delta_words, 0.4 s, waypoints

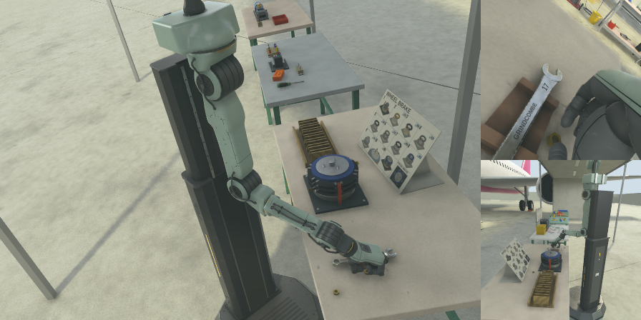R 232 1142 876, 0 100 0, 100 0 3, 13, tips 23 33 129, 23 79 131, 8 53 90, -13 49 80. Base. Camera 1156, -11 56 82, 98 19 0

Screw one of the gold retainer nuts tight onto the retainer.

R down 16 ccw 1 open 1t500500500i500500500m500500500r500500500 B500500500
